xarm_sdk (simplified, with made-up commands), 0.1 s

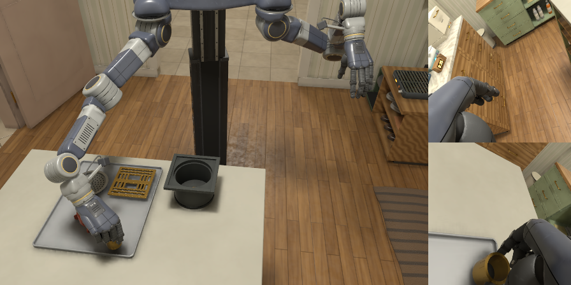R 674 -365 54, 0 1 -100, 71 70 0, 23, tips 15 19 124, 15 72 125, 6 44 70, -10 41 62, -21 39 56. L 355 398 280, 0 0 -100, -100 0 0, 96, tips 15 12 123, 21 -106 124, 4 -106 125, -13 -107 122, -28 -104 102. Base. Camera 1313 -158 904, -76 9 -65, 13 99 -1
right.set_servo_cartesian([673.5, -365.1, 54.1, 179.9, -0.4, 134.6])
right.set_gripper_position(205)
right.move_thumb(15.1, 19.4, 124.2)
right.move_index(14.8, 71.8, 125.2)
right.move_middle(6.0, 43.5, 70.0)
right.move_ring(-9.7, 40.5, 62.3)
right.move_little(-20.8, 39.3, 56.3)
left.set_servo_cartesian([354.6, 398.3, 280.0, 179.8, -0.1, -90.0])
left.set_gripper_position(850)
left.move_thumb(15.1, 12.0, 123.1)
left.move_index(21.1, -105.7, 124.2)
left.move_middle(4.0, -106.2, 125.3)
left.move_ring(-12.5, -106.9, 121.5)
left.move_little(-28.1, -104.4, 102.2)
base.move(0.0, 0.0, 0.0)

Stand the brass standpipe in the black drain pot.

right.set_servo_cartesian([667.4, -356.0, 94.3, 180.0, -0.4, 138.6])
right.set_gripper_position(68)
right.move_thumb(16.0, 35.0, 121.3)
right.move_index(16.3, 57.8, 122.2)
right.move_middle(6.0, 43.5, 67.0)
right.move_ring(-9.7, 40.5, 59.3)
right.move_little(-20.4, 40.1, 54.9)
left.set_servo_cartesian([354.1, 398.3, 280.2, 179.9, -0.1, -90.0])
base.move(-0.2, -0.2, 0.0)
